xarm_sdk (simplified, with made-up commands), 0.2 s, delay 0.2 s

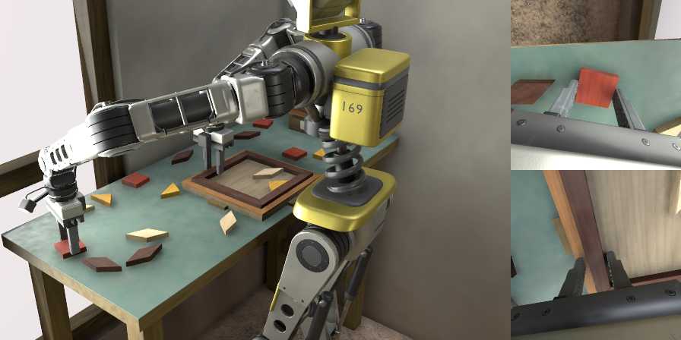R 399 -61 40, 0 0 -100, -100 9 0, 34. L 464 411 23, 0 0 -100, 94 -35 0, 54. Base. Camera -510 1144 782, 48 -75 -45, -84 -54 1
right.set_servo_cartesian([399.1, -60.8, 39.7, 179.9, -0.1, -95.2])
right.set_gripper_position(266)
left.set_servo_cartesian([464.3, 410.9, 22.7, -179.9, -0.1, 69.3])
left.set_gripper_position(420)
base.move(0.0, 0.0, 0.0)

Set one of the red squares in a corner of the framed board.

right.set_servo_cartesian([399.7, -64.1, 48.7, 179.9, 0.0, -94.9])
right.set_gripper_position(251)
left.set_servo_cartesian([463.7, 407.4, 37.6, -179.9, -0.1, 69.0])
left.set_gripper_position(343)
base.move(-0.2, 0.0, 0.0)
